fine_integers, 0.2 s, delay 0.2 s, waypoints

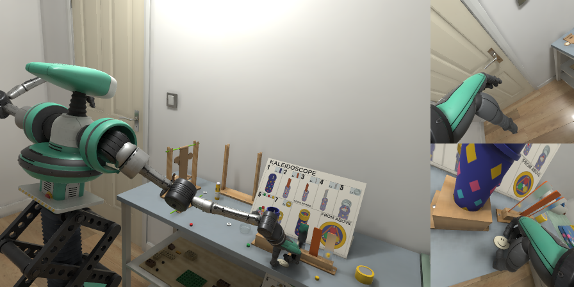R 334 -798 -2, 0 -1 -100, 85 -52 1, 21, tips 17 22 107, 17 72 107, 6 44 74, -10 40 66, -22 39 60. L 381 461 380, 0 0 -100, -100 0 0, 96, tips 15 12 123, 21 -106 124, 4 -106 125, -13 -107 122, -28 -104 102. Base. Camera -557 -1034 677, 81 52 -27, 55 -83 8
33355,-79823,-223,27297,15250,-60,2139,1700,2161,10666,1666,7228,10709,630,4373,7425,-989,4033,6630,-2157,3916,5999,38056,46149,37979,22205,-22214,4,9600,1503,1199,12308,2111,-10566,12423,400,-10620,12530,-1255,-10691,12154,-2816,-10437,10222,0,0,0

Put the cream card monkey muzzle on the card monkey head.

33324,-79820,-378,27358,15248,31,2156,1681,2149,10592,1645,7212,10700,555,4372,7395,-995,4045,6678,-2132,3921,6008,38025,46102,38048,22209,-22213,3,9600,1502,1199,12308,2111,-10566,12423,400,-10620,12530,-1255,-10691,12154,-2816,-10437,10222,1,-12,3
